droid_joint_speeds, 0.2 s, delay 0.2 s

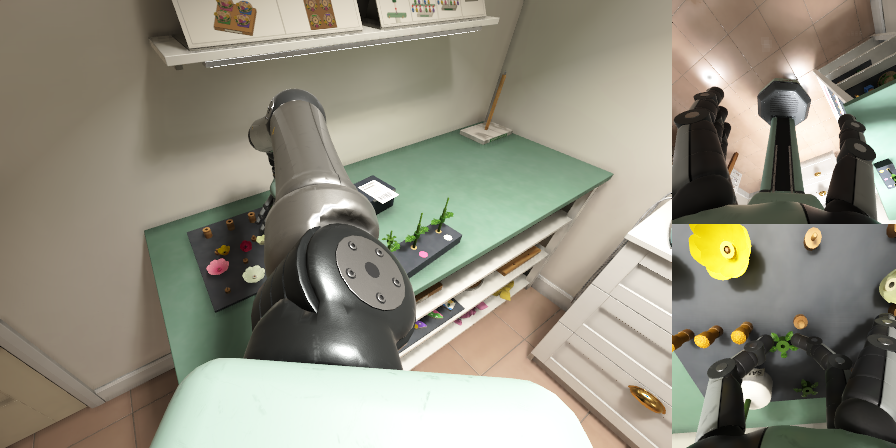R joints -57 105 -5 46 -45 49 39, 259 -822 27, -5 8 -100, 84 54 0, 19, tips 0 -22 146, 23 98 134, 0 16 146, -23 97 134. L joints 137 13 -114 99 -71 43 -96, 484 33 334, 0 0 -100, 0 -100 0, 126, tips 0 76 145, 23 -74 147, 0 -74 147, -23 -74 147. Torso joints 670. Base. Head -86 41. Camera 60 -87 645, 5 -75 -65, -100 -7 0

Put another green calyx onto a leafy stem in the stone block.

[0.68, -0.01, -0.35, 0.09, -0.47, -0.13, -0.49, 0.97, 0.000, 0.000, 0.000, 0.000, -0.021, 0.017, 0.000, 0.000, 0.000, 0.000, 0.000, 0.000, 0.00, 0.01, 0.00, 0.01, 0.00, 0.00, 0.00, 0.00, 0.000, 0.000, 0.000, 0.000, 0.000, 0.000, 0.000, 0.000, 0.000, 0.000, 0.000, 0.000, 0.000, 0.000, 0.000, 0.00, 0.00, 0.00]
